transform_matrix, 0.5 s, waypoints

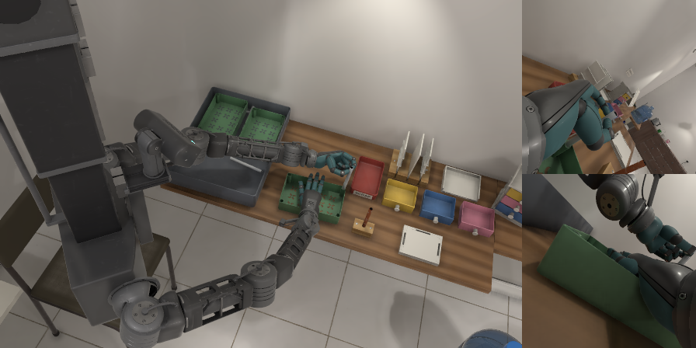R 717 133 -23, 32 41 -85, 51 68 52, 29, tips 56 104 74, 27 143 97, 4 154 101, -18 147 96. L 845 93 146, 35 -93 -6, -93 -35 4, 0, tips 15 -37 105, 19 -57 108, 7 -45 63, -10 -43 56. Base. Camera 61 -747 1500, 28 55 -79, 92 -38 6
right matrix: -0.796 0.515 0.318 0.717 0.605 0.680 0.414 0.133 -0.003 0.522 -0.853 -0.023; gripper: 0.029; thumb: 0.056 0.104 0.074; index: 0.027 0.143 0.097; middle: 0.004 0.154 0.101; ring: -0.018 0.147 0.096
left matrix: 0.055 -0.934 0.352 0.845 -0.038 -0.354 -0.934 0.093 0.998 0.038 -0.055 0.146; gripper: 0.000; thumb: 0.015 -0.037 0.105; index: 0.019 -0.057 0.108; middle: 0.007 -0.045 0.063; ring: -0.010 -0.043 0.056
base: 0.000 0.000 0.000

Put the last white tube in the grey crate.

right matrix: -0.797 0.519 0.310 0.708 0.604 0.685 0.407 0.130 -0.001 0.511 -0.859 -0.047; gripper: 0.014; index: 0.026 0.127 0.112; middle: 0.004 0.153 0.101; ring: -0.018 0.139 0.103
left matrix: -0.019 -0.934 0.357 0.833 -0.075 -0.355 -0.932 0.092 0.997 -0.044 -0.063 0.146; thumb: 0.021 -0.051 0.097; index: 0.021 -0.042 0.099; middle: 0.007 -0.044 0.064; ring: -0.011 -0.042 0.057
